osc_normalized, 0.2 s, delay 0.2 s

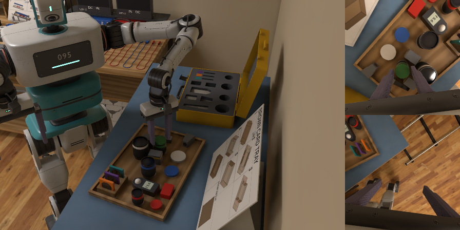R 372 -236 219, 0 0 -100, 0 -100 0, 128. L 426 220 82, 0 0 -100, -6 -100 0, 53. Base. Camera 1283 -275 934, -67 43 -60, 54 84 0

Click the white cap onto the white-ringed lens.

[0.000, 0.000, 0.000, 0.000, 0.000, 0.000, -1.00, 0.223, 0.144, 0.055, 0.000, 0.000, 0.000, -0.06, 0.000, 0.000, 0.000]
